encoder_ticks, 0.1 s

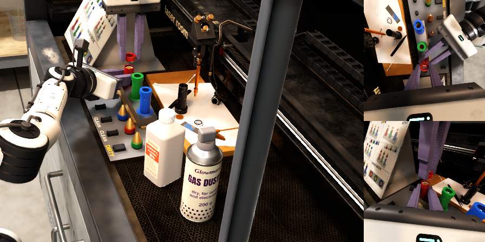R joints 68 -15 -100 76 -1 -37 -100, 450 359 56, 51 80 -32, 84 -54 0, 24. L joints 112 65 -105 101 -80 93 148, 449 357 120, 0 0 -100, -92 -39 0, 27. Torso joints 284. Base. Camera 559 -793 726, 2 82 -57, 100 3 8
2818,1878,908,2912,2039,1625,910,24,3318,2783,855,3192,1135,3105,3732,27,284,0,0,2048

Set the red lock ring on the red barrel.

2819,1878,907,2912,2041,1626,909,9,3300,2789,849,3200,1122,3085,3732,18,284,0,0,2048
